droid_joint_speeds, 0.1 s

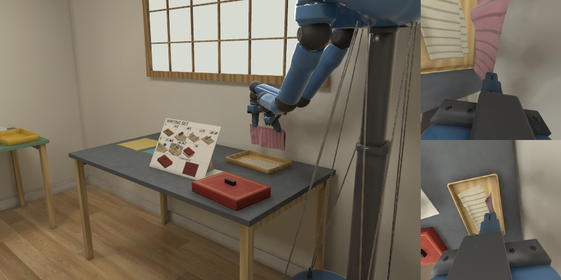R joints 18 29 73 0 -103 -3, 584 -379 216, 0 0 -100, -26 -97 0, 2. L joints -49 36 55 30 -73 29, 417 -327 215, -15 -54 -83, -21 -80 56, 2. Torso joints 838. Base. Camera -309 1514 654, 52 -82 -25, -84 -54 -2

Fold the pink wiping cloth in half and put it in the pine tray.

[0.03, 0.02, -0.03, 0.01, 0.03, -0.08, 1.00, -0.02, 0.04, -0.07, -0.01, 0.08, 0.06, 1.00, 0.000, 0.000, 0.000, 0.00]
